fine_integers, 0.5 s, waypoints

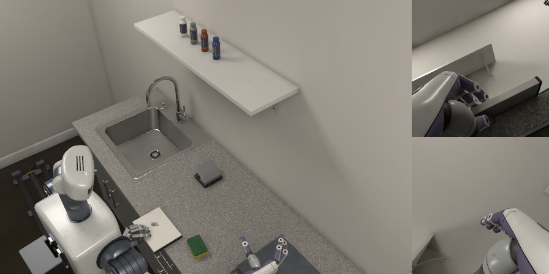R 405 -466 541, 65 75 11, 75 -66 -2, 96, tips 15 -12 123, 21 106 124, 4 106 125, -13 107 122, -28 104 102. L 322 131 10, 91 -41 -7, -6 3 -100, 6, tips 17 -34 124, 28 -55 125, 4 -56 125, -12 -56 121, -27 -54 109. Base. Camera -139 -885 1572, 47 57 -67, 74 -67 -4
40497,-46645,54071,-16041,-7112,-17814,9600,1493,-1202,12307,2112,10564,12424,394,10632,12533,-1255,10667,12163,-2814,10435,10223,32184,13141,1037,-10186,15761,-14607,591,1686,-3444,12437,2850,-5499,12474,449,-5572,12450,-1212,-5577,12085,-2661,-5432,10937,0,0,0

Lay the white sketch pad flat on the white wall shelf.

40484,-46643,54094,-16040,-7115,-17811,9600,1492,-1200,12307,2112,10562,12425,393,10631,12533,-1256,10666,12164,-2815,10434,10224,32799,12814,8351,-10022,15244,-14266,0,1949,-7116,10541,2008,-3765,11638,497,-4698,12025,-1231,-5222,11926,-2662,-5206,10879,3,10,-1
